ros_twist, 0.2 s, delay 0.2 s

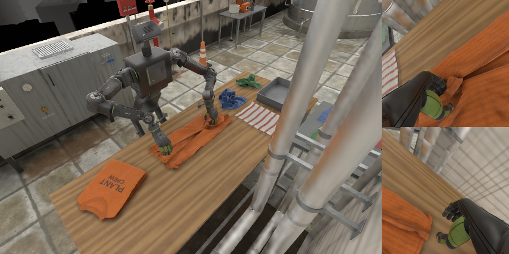R 523 -296 153, 0 -1 -100, 100 0 0, 40, tips 15 20 124, 21 74 126, 4 74 125, -13 75 122, -28 77 109. L 454 155 46, -39 -2 -92, -92 -5 39, 30, tips 15 -24 124, 21 -69 125, 4 -69 125, -13 -69 122, -27 -72 109. Base. Camera 1244 -748 1113, -54 49 -68, 70 71 -4

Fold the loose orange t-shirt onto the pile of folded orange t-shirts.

right_twist: {linear: {x: 0.000, y: 0.000, z: 0.000}, angular: {x: 0.00, y: 0.00, z: 0.00}}
right_gripper: {position: 0.040}
right_thumb: {thumb_x: 0.000, thumb_y: 0.000, thumb_z: 0.000}
right_index: {index_x: 0.000, index_y: 0.000, index_z: 0.000}
right_middle: {middle_x: 0.000, middle_y: 0.000, middle_z: 0.000}
right_ring: {ring_x: 0.000, ring_y: 0.000, ring_z: 0.000}
right_little: {little_x: 0.000, little_y: 0.000, little_z: 0.000}
left_twist: {linear: {x: 0.024, y: 0.002, z: 0.114}, angular: {x: 0.00, y: -0.02, z: -0.04}}
left_gripper: {position: 0.035}
left_thumb: {thumb_x: 0.000, thumb_y: 0.000, thumb_z: 0.000}
left_index: {index_x: 0.000, index_y: -0.005, index_z: 0.000}
left_middle: {middle_x: 0.000, middle_y: -0.005, middle_z: 0.000}
left_ring: {ring_x: 0.000, ring_y: -0.005, ring_z: 0.000}
left_little: {little_x: 0.000, little_y: -0.005, little_z: 0.000}
cmd_vel: {linear: {x: 0.000, y: 0.000}, angular: {z: 0.00}}
